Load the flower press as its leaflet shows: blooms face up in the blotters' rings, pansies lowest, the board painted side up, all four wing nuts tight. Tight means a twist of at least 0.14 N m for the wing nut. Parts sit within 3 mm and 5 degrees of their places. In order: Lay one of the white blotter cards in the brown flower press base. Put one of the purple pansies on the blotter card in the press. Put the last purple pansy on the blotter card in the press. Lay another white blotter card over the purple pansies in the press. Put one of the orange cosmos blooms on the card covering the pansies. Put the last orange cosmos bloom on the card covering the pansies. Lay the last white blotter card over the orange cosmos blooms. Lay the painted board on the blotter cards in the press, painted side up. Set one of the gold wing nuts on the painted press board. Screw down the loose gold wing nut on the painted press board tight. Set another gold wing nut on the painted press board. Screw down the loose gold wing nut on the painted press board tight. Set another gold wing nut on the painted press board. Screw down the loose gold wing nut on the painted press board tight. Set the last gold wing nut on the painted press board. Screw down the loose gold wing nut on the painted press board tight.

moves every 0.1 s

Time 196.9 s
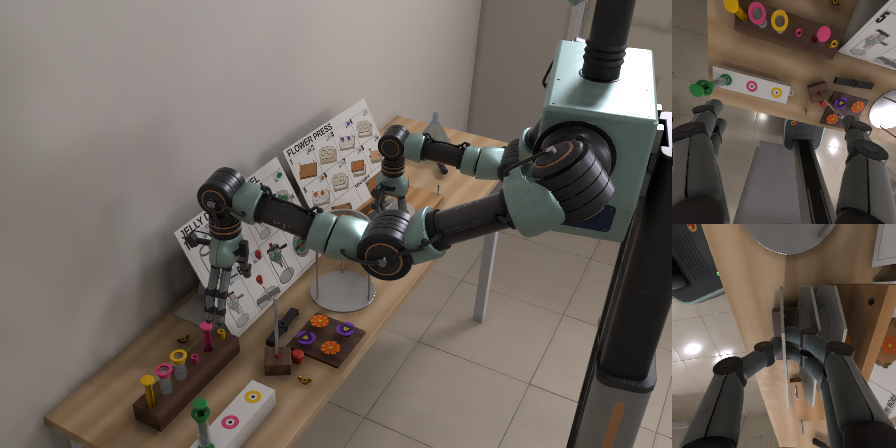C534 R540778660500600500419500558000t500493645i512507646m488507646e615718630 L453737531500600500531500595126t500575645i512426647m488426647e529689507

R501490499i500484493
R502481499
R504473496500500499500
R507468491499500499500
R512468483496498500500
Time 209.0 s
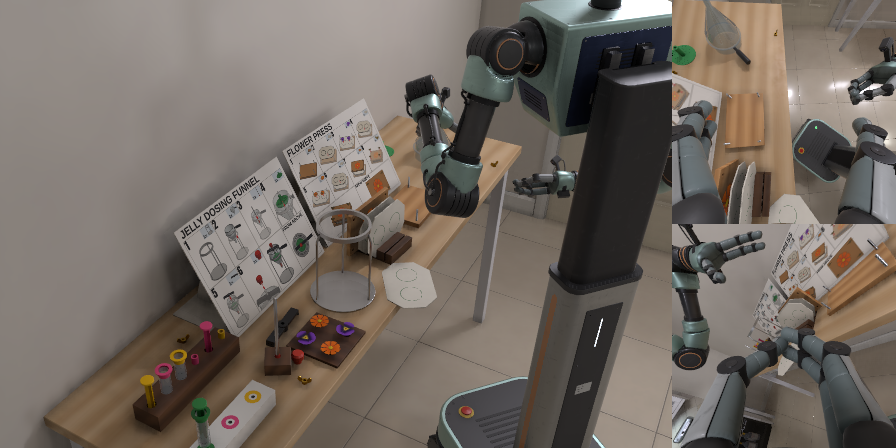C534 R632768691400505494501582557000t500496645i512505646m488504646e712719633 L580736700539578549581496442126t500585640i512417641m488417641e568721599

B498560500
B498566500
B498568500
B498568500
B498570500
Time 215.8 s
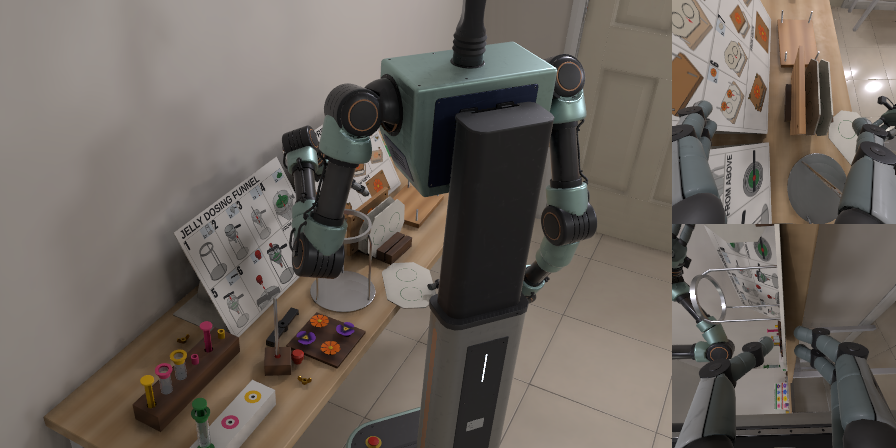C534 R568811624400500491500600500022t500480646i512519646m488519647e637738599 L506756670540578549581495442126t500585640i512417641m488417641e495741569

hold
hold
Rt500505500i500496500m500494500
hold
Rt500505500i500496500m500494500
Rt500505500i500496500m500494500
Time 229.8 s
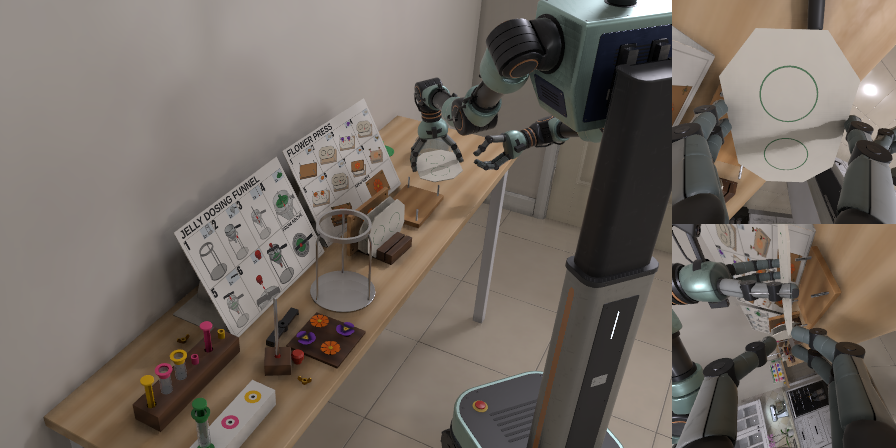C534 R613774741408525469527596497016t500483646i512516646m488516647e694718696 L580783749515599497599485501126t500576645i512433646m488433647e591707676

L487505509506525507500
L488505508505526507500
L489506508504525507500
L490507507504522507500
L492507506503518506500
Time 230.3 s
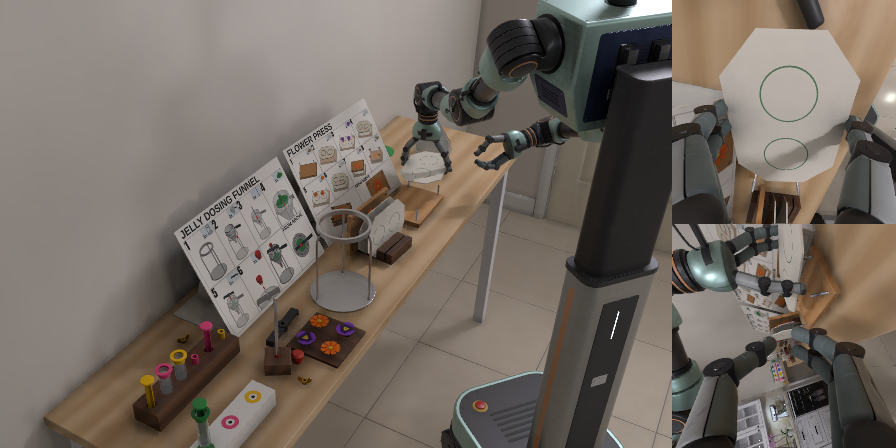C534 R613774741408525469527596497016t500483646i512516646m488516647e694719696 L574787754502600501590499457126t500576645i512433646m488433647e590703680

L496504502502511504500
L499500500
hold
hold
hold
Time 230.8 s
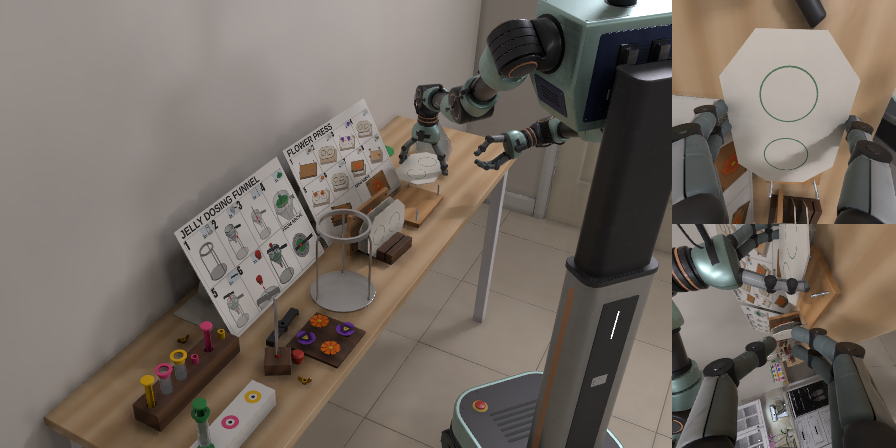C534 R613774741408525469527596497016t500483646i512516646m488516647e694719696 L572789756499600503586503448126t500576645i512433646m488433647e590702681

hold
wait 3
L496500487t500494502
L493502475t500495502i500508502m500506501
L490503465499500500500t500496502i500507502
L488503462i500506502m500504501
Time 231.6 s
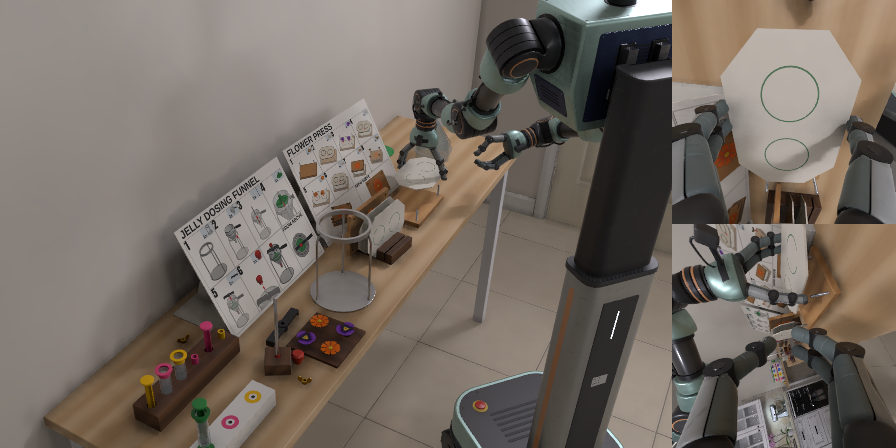C534 R613774741408525469527596497016t500483646i512516646m488516647e694719696 L570789749499600503586503449126t500578644i512434647m488434647e591710671

L487505461498500501500t500495502i500505501
L489506464i500504501
L491508471t500495502
L494512478499500500500
L496516487
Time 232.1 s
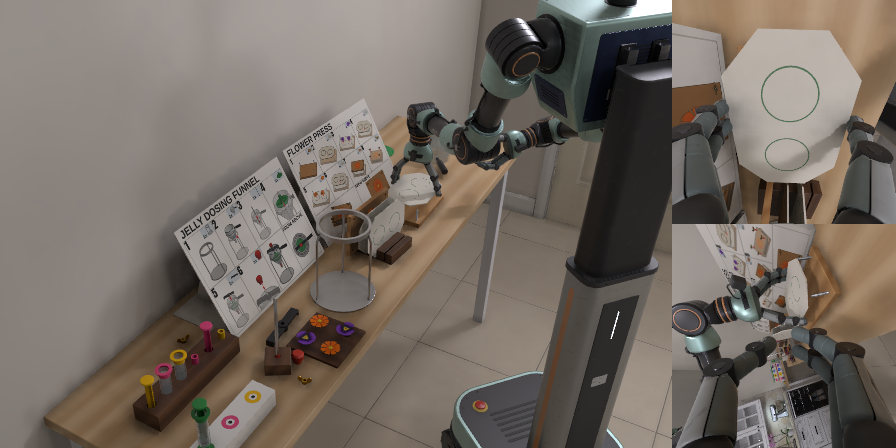C534 R613774741408525469527596497016t500483646i512516646m488516647e694718696 L565793732498600501586502448126t500578644i512434647m488434647e591719657

L499519494i500504501m500503501
L500519498
L500516499
L500511499
L501507499
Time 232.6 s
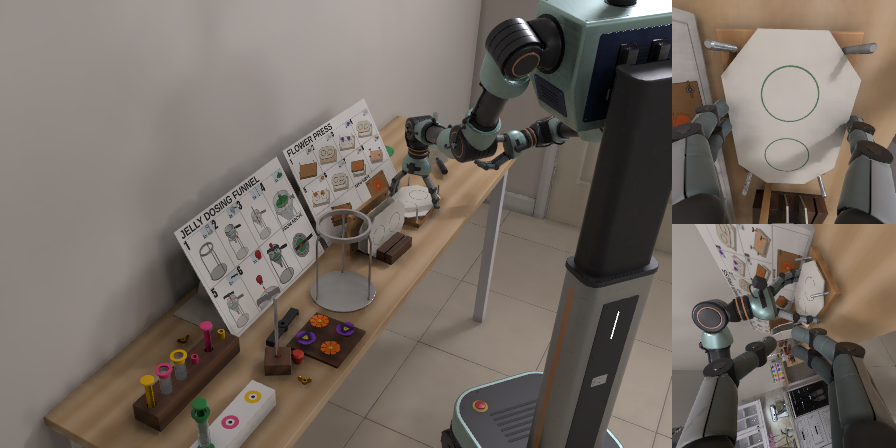C534 R613774741408525469527596497016t500483646i512516646m488516647e694718696 L564803730498600500586502448126t500578644i512434647m488434647e590718658

L501503499
hold
hold
hold
L500500500
hold
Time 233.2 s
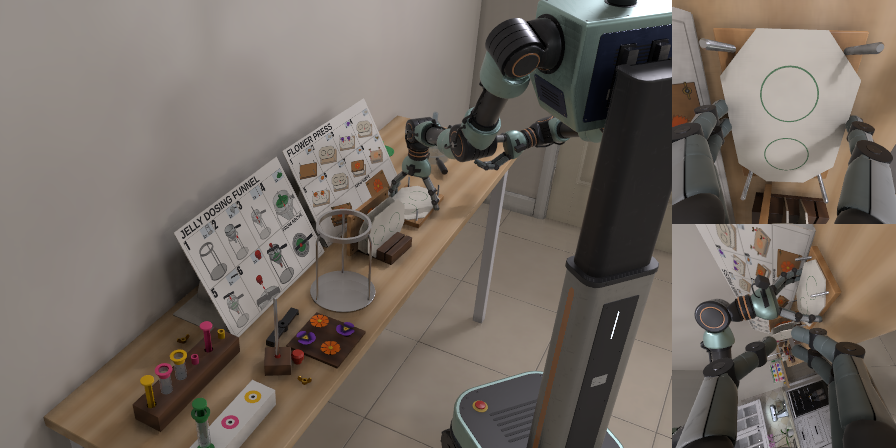C534 R613774741408525469527596497016t500483646i512516646m488516647e694718696 L564804730497600500586502449126t500578644i512433646m488433647e589717659

L500501500t500497501i500504501m500503501
Lt500499500i500501500m500501500
Lt500501500i500499500m500499500
L501498499500499500500t500502499i500498500m500498500
Lt500503498i500497500m500497500
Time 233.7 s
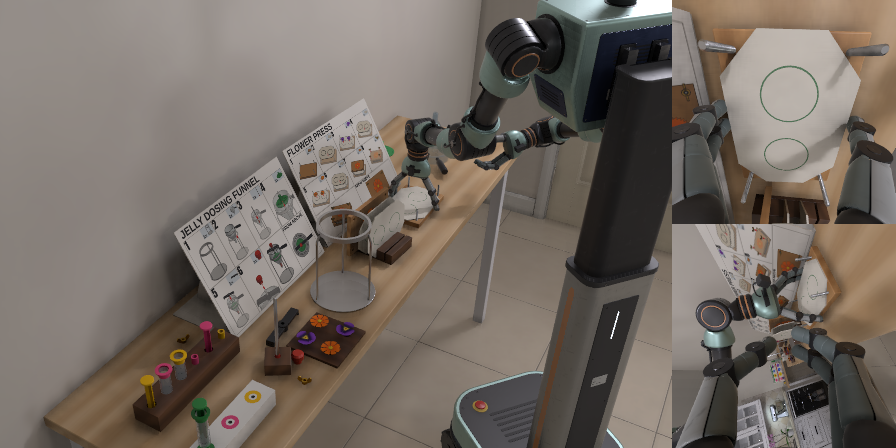C534 R613774741408525469527596497016t500483646i512516646m488516647e694718696 L564805730498600500586502449126t500579644i512432646m488432647e589717659

Lt500504497i500496500m500496500
Lt500505497i500490497m500490497
Lt500501500
Lt500499501
hold
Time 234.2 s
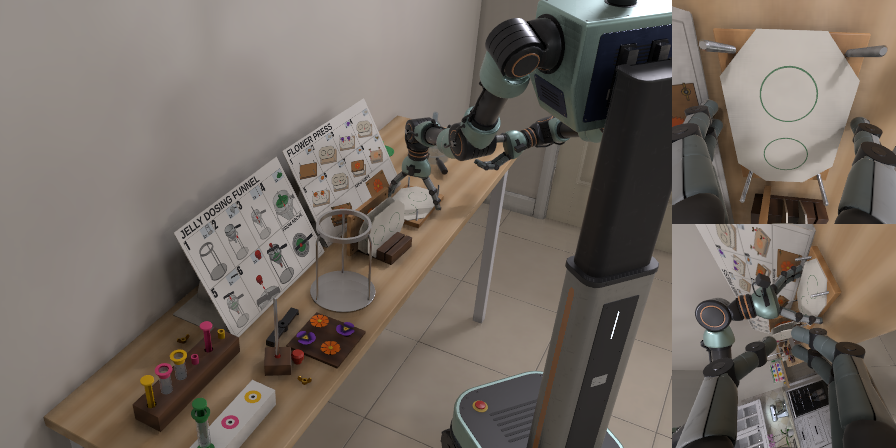C534 R613774741408525469527596497016t500483646i512516646m488516647e694718696 L564805730498600500586502449126t500583641i512421644m488422644e589717659

Lt500498501
hold
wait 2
L500488499
L500477499
L501471499
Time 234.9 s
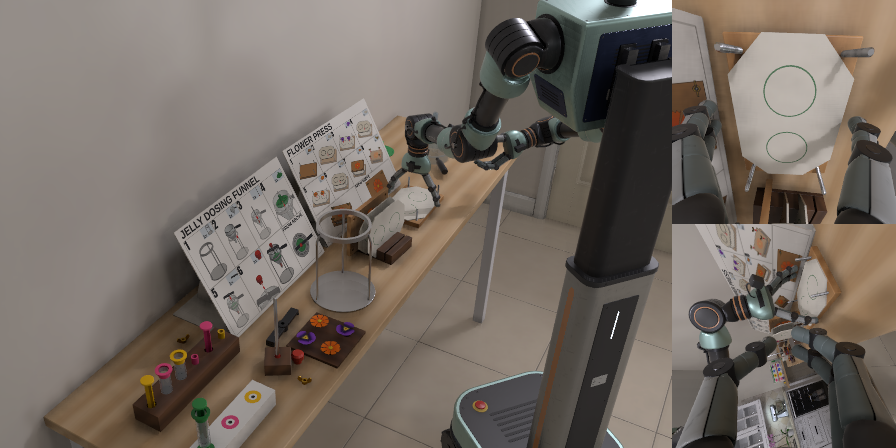C534 R613774741408525469527596497016t500483646i512516646m488516647e694718696 L563800730498600500586502449126t500581642i512421643m488421644e590718658

L501473498
L501483499
hold
hold
hold
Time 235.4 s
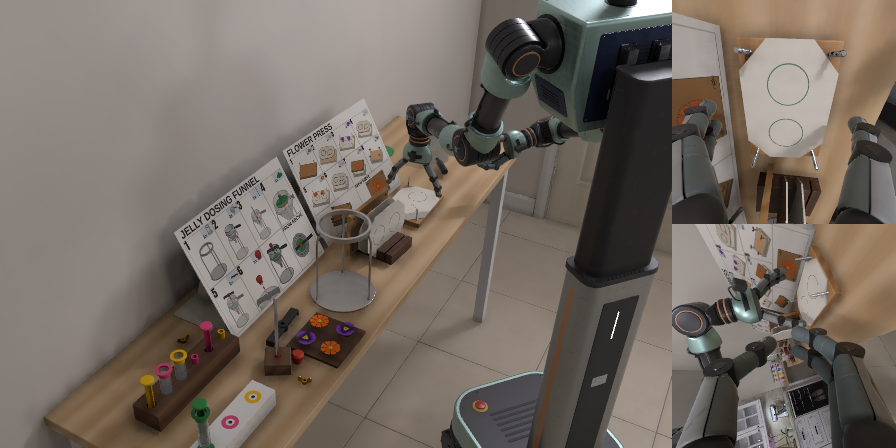C534 R613774741408525469527596497016t500483646i512516646m488516647e694718696 L564793730498600500586502449126t500581642i512421643m488421644e591719656

hold
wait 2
Lt500498501i500502501m500501501
Lt500496502i500503502m500503502
Lt500495503i500505503m500505503
hold
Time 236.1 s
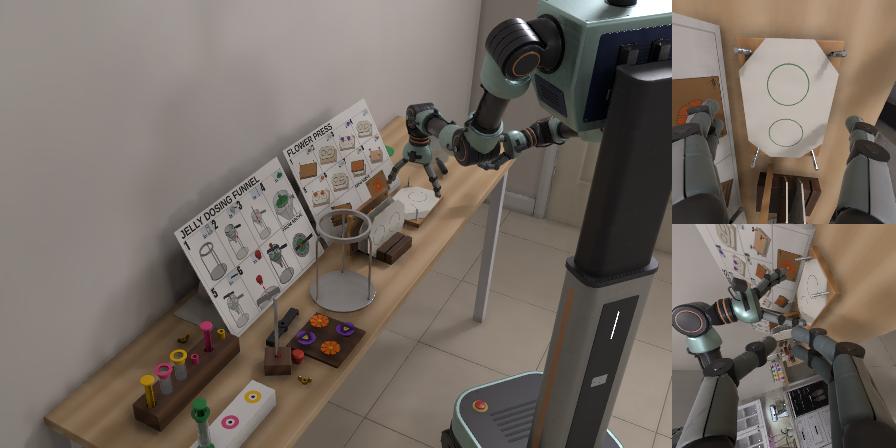C534 R613774741408525469527596497016t500483646i512516646m488516647e694718696 L564793730498600500586502449126t500578644i512423645m488423645e591719656

hold
hold
hold
hold
L502497487502511498500t500491500i500509500m500509500
L504495474504522496500t500487500i500513500m500512500
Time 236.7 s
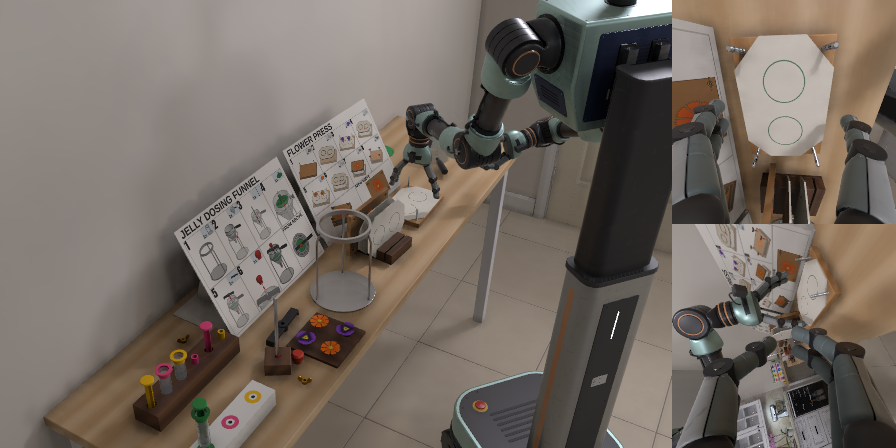C534 R613774741408525469527596497016t500483646i512516646m488516647e694718696 L564793727500600502580501440122t500570646i512431647m488431647e591720654

L505493461506530496500i500512500m500511500
L505492455507534497500t500492499i500511499m500510499
L504494450507537499500t500493500i500512500m500510500
L503495448507538501500t500494500i500512500m500511500
L502497445507538503500t500494500i500513499m500511500
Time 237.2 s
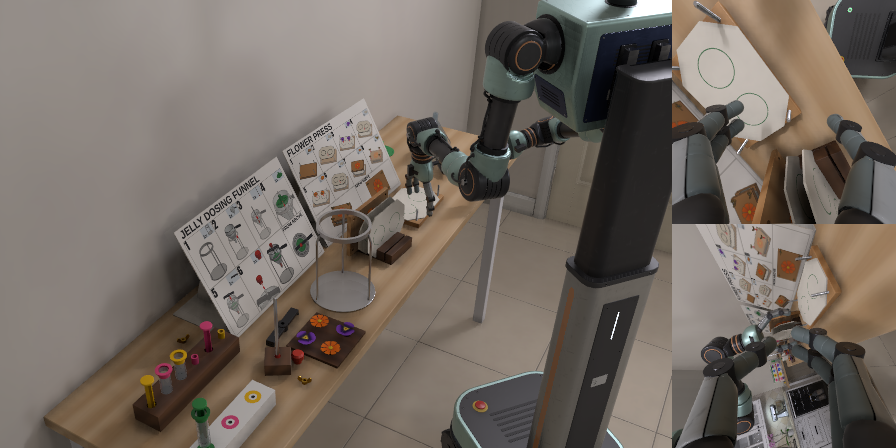C534 R613774741408525469527596497016t500483646i512516646m488516647e694718696 L566789703506599512529510405091t500557646i512450646m488448647e591725624

L501498444507538504500t500493500i500512494m500511498
L501502440506538505500t500492500i500513489m500511493
L502505438505536505500t500491500i500506493m500512487
L502509436504533503500t500491497i500504493m500505493
L501512437504529501500t500491493i500502495m500504493
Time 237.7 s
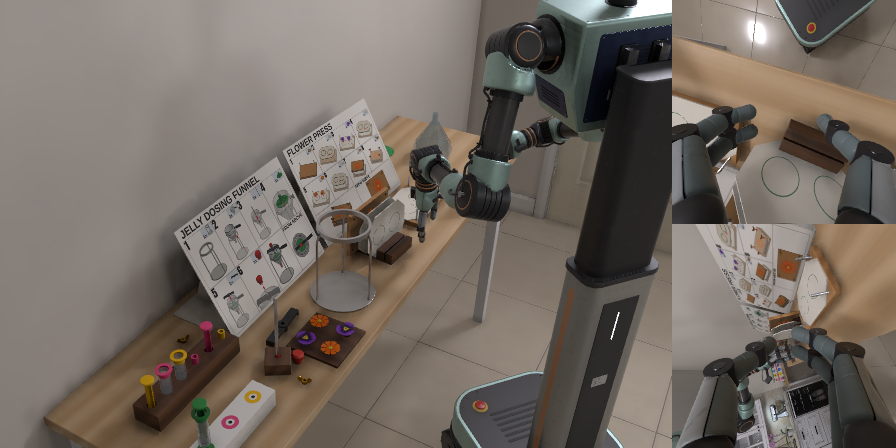C534 R613774741408525469527596497016t500483646i512516646m488516647e694718697 L567792671509598518465520409062t500544644i512465636m488464637e584716589

L500514440503522500500t500491490
L498515440501516498500t500495493
L496515439500511497500t500496494
R501499500 L494515437499507496500t500498497i500501500
L491513438497502495500t500499502i500502500m500502500
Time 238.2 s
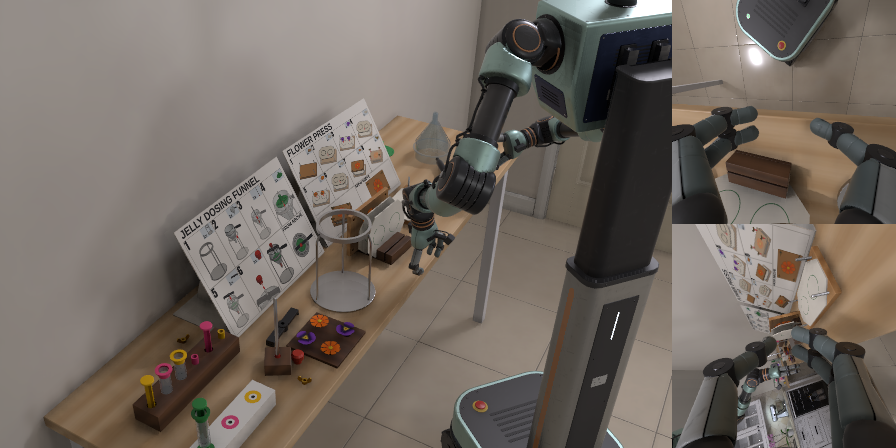C534 R613774741408525469527596497016t500483646i512516646m488516647e694718697 L565800642517597516445523419052t500536634i512466633m488466633e570696569

L487511440496498495500t500501502i500500501m500499500
L483508441495494496500t500500499m500501500
L479507440494490497500t500499496i500499500m500499500
L475504444493487497500
L471501445492485498500
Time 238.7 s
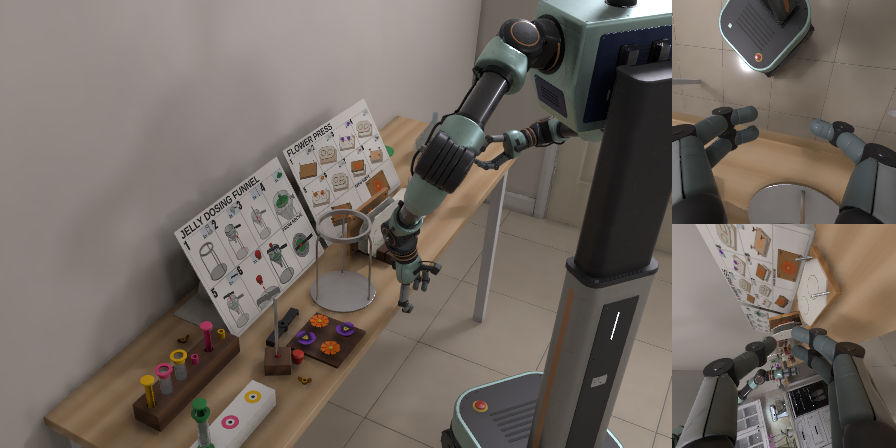C534 R613774741408525469527596497016t500483646i512516646m488516647e694718697 L554804607523597509461517410051t500535632i512466633m488466633e558681564

L467498448491484499500
L463496451490481499500
L457493456490479499500
L453490462491478500500
L449486473493477500500
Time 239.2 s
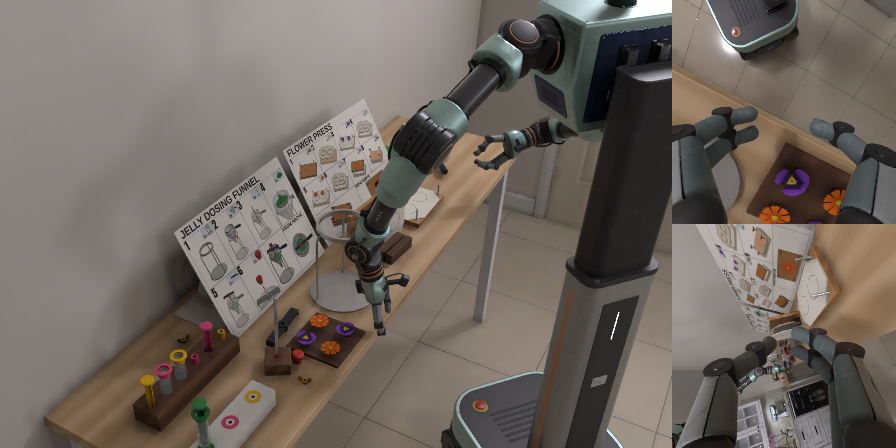C534 R613774741408525469527596497016t500483646i512516646m488516647e694718697 L531801584523597501497501400052t500535632i512466633m488466633e547672568

L447483484496478499500
L451482496499482499500
L459484503501487500500
L476489504501493500500
hold
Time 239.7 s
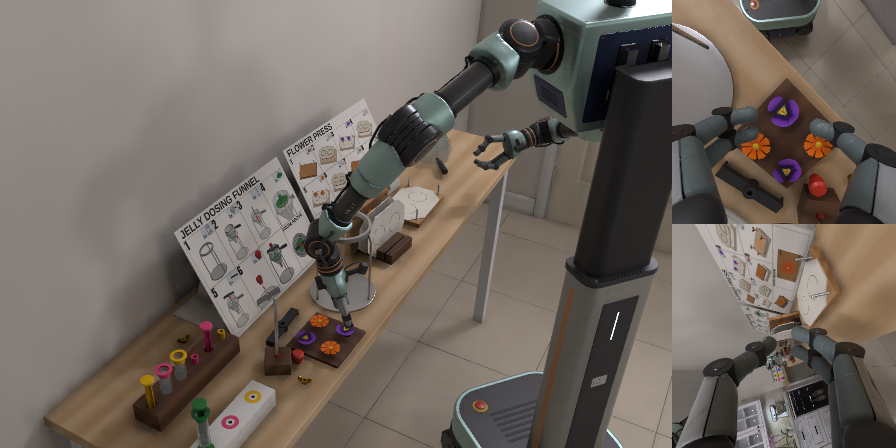C534 R613774741408525469527596497016t500483646i512516646m488516647e694718697 L510794583524597505521500402052t500535632i512466633m488466633e541671575

hold
hold
hold
hold
hold
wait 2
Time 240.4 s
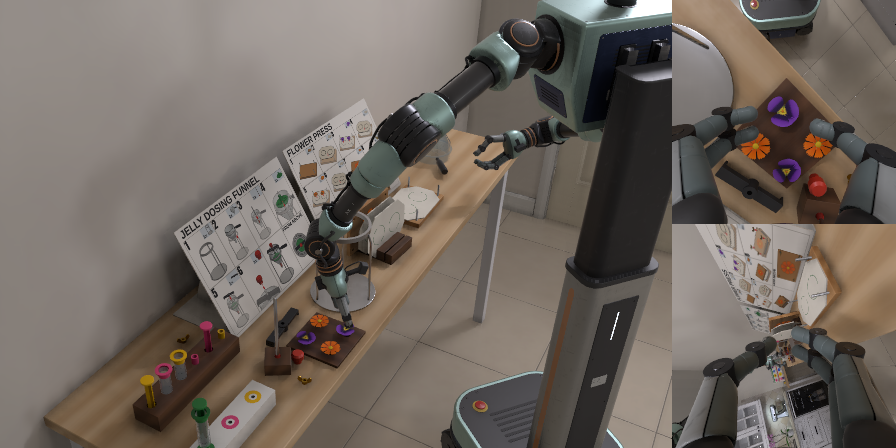C534 R613774741408525469527596497016t500483646i512516646m488516647e694718697 L511794583524597505521500402052t500535632i512466633m488466633e541671575

hold
L502499500
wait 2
L501499499
L501500499499499501500
L502507500498491504500
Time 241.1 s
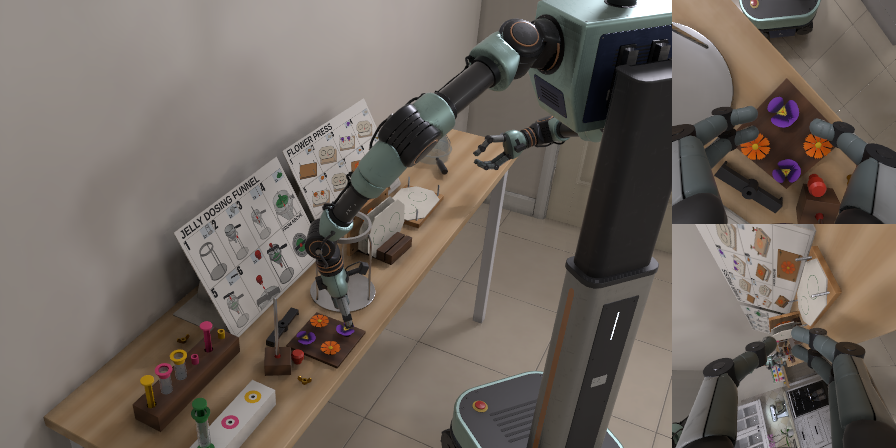C534 R613774741408525469527596497016t500483646i512516646m488516647e694718697 L511795583522597505523499403052t500535632i512466633m488466633e541671574

L503515500497483507500
L504521500498482508500
L503521501498486507500
L502518500499492505500
L501513500499497502500
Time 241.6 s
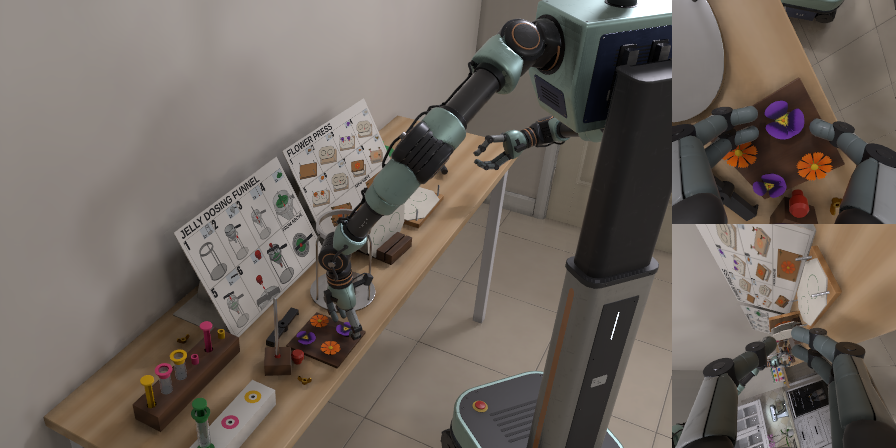C534 R613774741408525469527596497016t500483646i512516646m488516647e694718697 L511805583511599505545500411052t500535632i512466633m488466633e547680572

L501507500
hold
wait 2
Lt500496497i500504497m500504497
Lt500495497i500505497m500505497
Lt500496498i500505498
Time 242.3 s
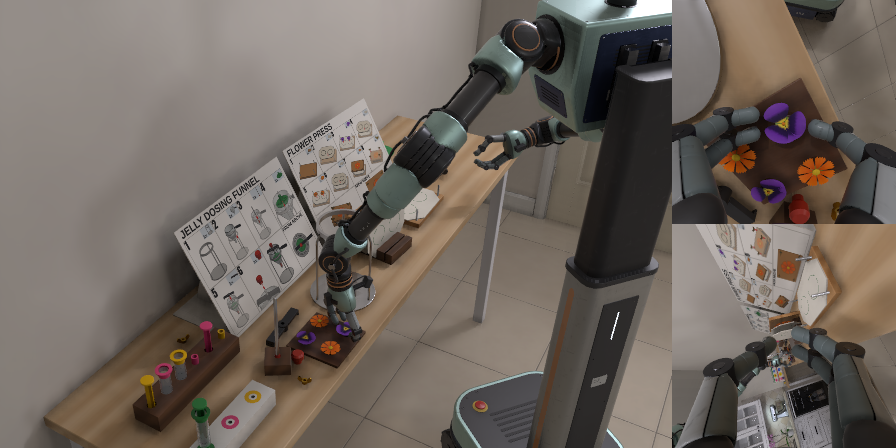C534 R613774741408525469527596497016t500483646i512516646m488516647e694718697 L511807583511599505546499411046t500532630i512469631m488469631e549682573

Li500505500m500504500
Lt500499500i500505500m500505500
Lt500496500
Lt500495500i500500499m500500499
Lt500497500i500501500m500501500
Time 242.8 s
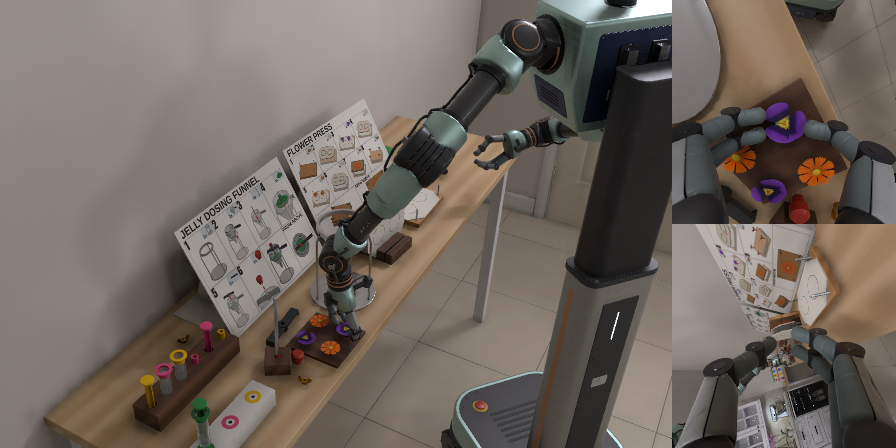C534 R613774741408525469527596497016t500483646i512516646m488516647e694718697 L511807583511599505545499411036t500528629i512474630m488474631e549682573

Lt500500499i500502500m500502500
Lt500499499i500504499m500504499
hold
Lt500497499i500504499m500503499
Lt500496499m500503499
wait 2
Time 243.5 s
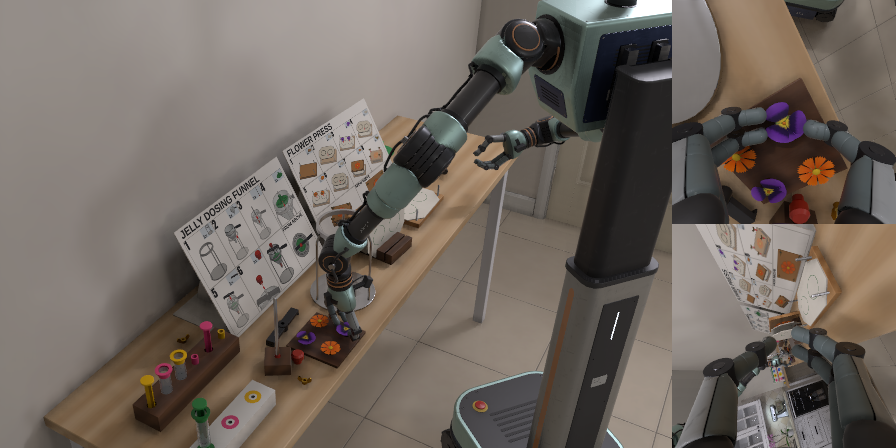C534 R613774741408525469527596497016t500483646i512516646m488516647e694718697 L511807583511599505545499411035t500528629i512475630m488476630e549682573

L502490499t500497499i500503499m500502500
L504481499500503500500
L512484500499515501500t500498499m500501500
L521493502498529502500i500502499
L528499505499537501500i500502500
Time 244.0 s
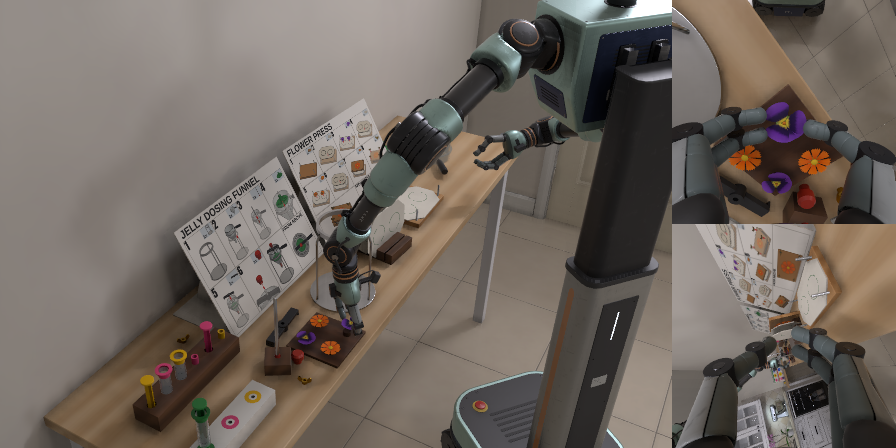C534 R613774741408525469527596497016t500483646i512516646m488516647e694718697 L514802583510599502532499405035t500528629i512475630m488476630e545673571

L534501510500540500500
L540503518502540499500t500499500
L546503526504539498500
L548504535505534498500i500501499m500500501
L547504542505528499500
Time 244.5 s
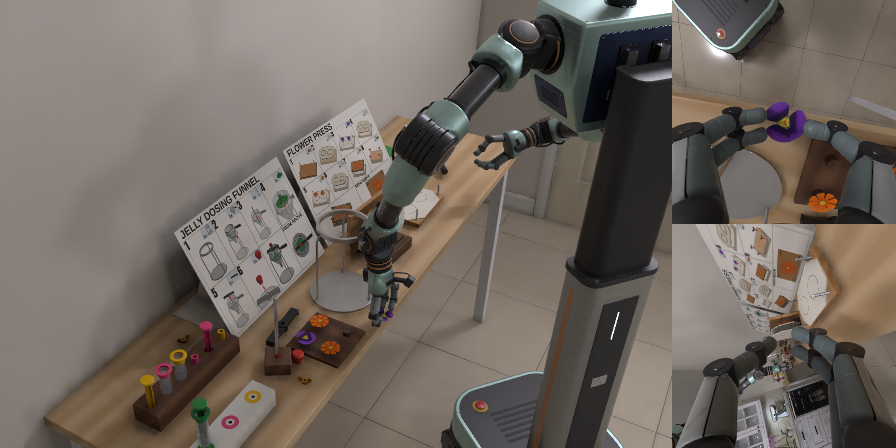C534 R613774741408525469527596497016t500483646i512516646m488516647e694718697 L537803595511599498457503410035t500528630i512476631m488476631e550673567

L543503549504520500500
L538503553503512501500m500501499
L533502557502504502500
L528501560501498503500
L524499562500493503500
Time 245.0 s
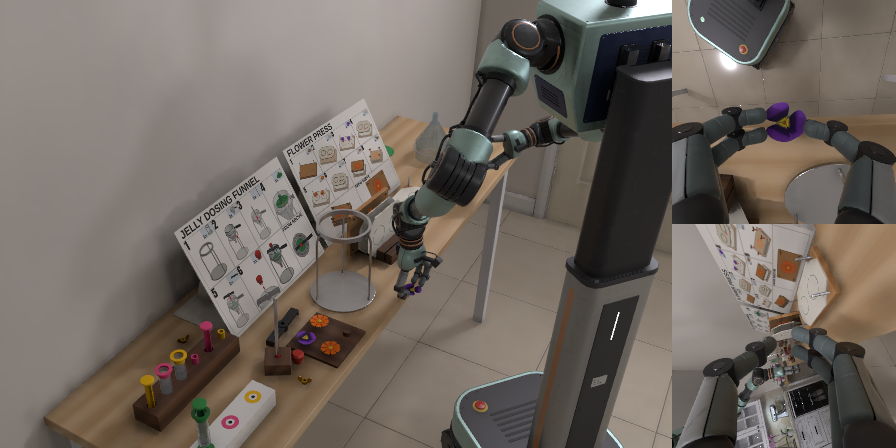C534 R613774741408525469527596497016t500483646i512516646m488516647e694718697 L555805623508600501441506420035t500528630i512475630m488476631e566692567

L521497562500489503500i500501500
L519495563499487503500
L518493564499486502500
L517490563499487501500
L516487563500488501500
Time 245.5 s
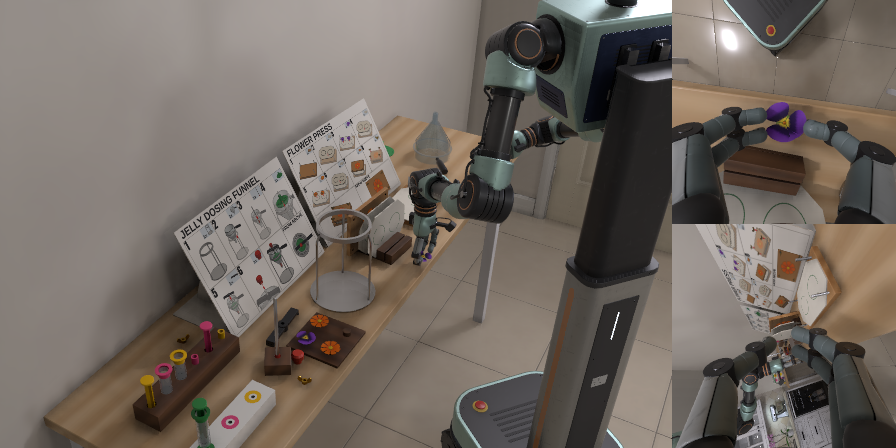C534 R613774741408525469527596497016t500483646i512516646m488516647e694718697 L564803653504600501458503409035t500528630i512475631m488476631e586715586

L514486563500490501500
L513485561499493501500
L511483564500499501500
L507484562500506502500
L500486561500516502500
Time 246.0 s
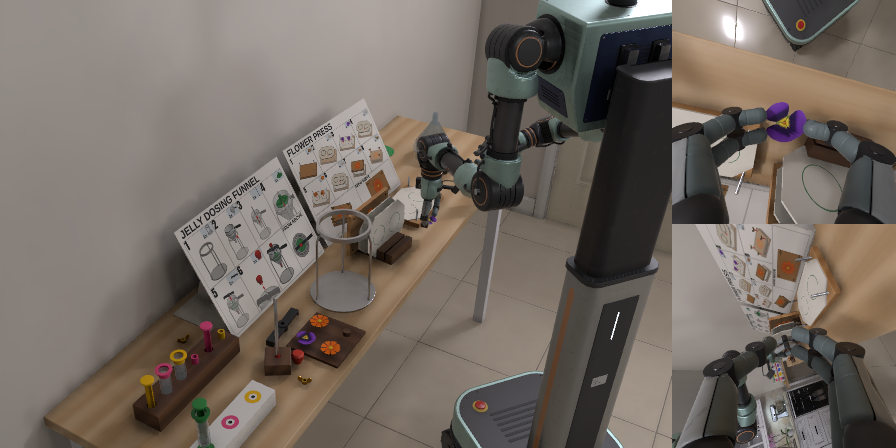C534 R613774741408525469527596497016t500483646i512516646m488516647e694718697 L571795690501600501466501406035t500528630i512475631m488476631e598725616

L493488559500526502500
L484493550500534502500
L478497540500537501500
L475500528500535500500
L476500519500531499500
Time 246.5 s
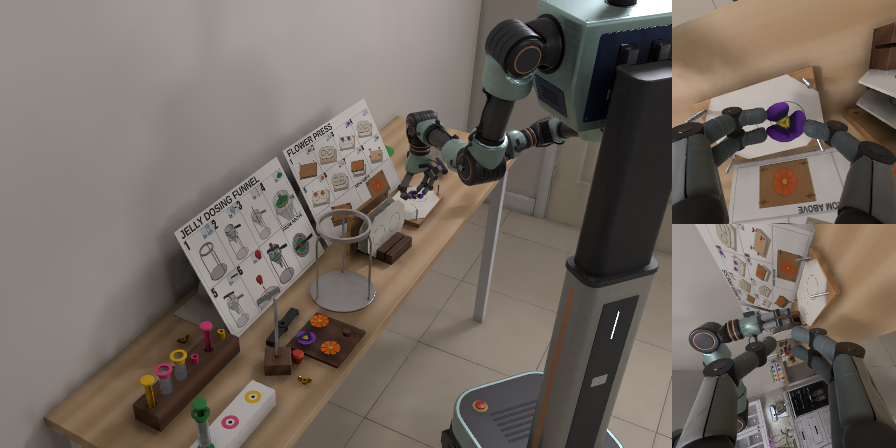C534 R613774741408525469527596497016t500483646i512516646m488516647e694718696 L562792716499600500420499439035t500528630i512475631m488476631e591723642

L485500509500519500500
hold
hold
L502499499501500500500
hold
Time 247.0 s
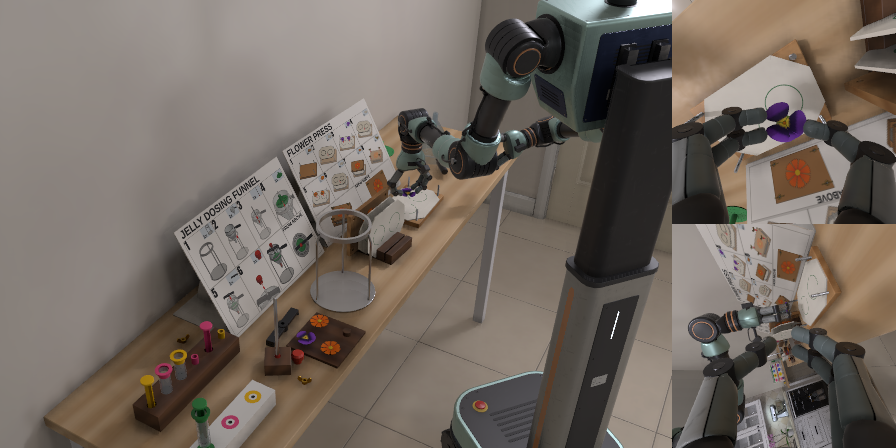C534 R613774741408525469527596497016t500483646i512516646m488516647e694718696 L558792718499600500411499454035t500528630i512475631m488476631e588722645

hold
hold
hold
hold
L500507499500501500500
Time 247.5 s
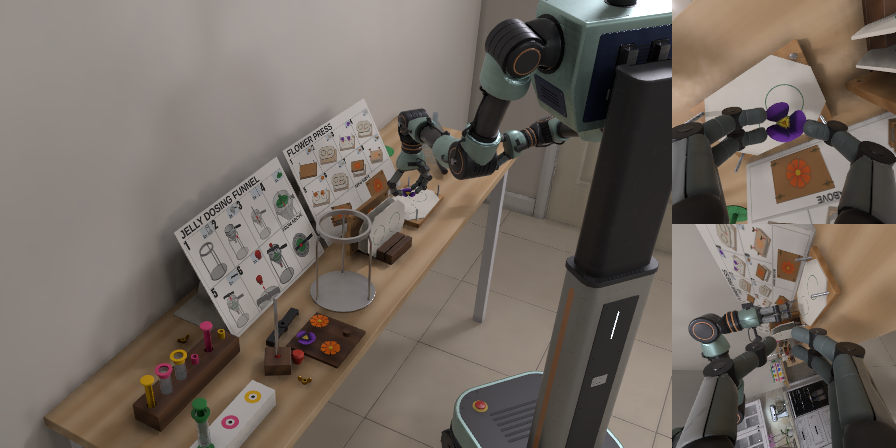C534 R613774741408525469527596497016t500483646i512516646m488516647e694718696 L558792718500600500411500454035t500528630i512475631m488476631e588722645

L500516499500503500500
L499522500500504500500
L499523500500504500500
L500518500501503500500
L501511499
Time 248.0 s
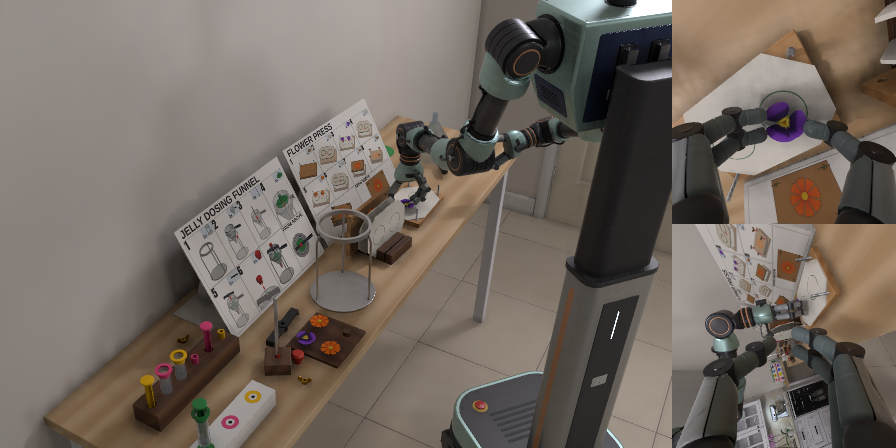C534 R613774741408525469527596497016t500483646i512516646m488516647e694718696 L558803718500600500409500459035t500528630i512475631m488476631e587721647

L501505499
L501501499500500500500
hold
hold
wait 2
L500498499
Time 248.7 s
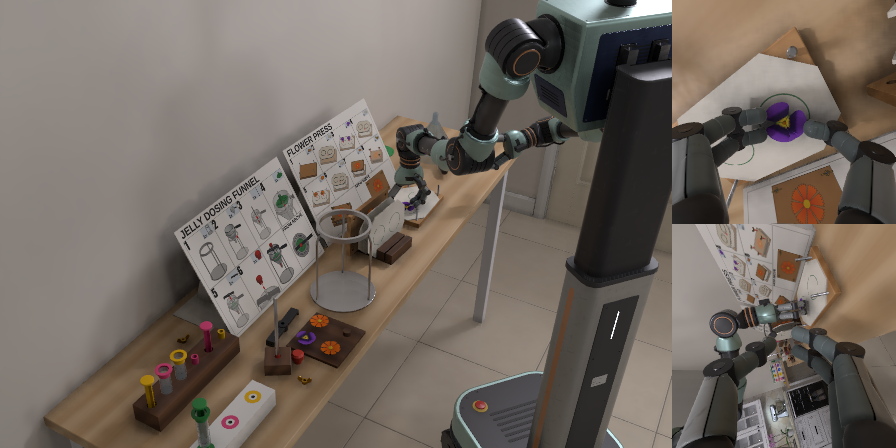C534 R613774741408525469527596497016t500483646i512516646m488516647e694718696 L558805718500600500409500459035t500528630i512475631m488476631e586721648

L499498499
hold
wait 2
L500500500
L500501500
L500502500
